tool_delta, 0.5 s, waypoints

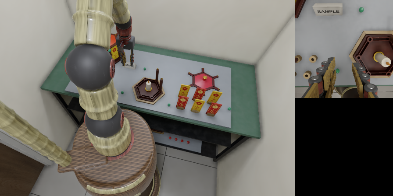R -103 812 772, 1 100 0, 98 -1 -21, 33. Base. Camera 1039, 1 84 54, 100 -2 0

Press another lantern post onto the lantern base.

R465307530501500500500 B500500500
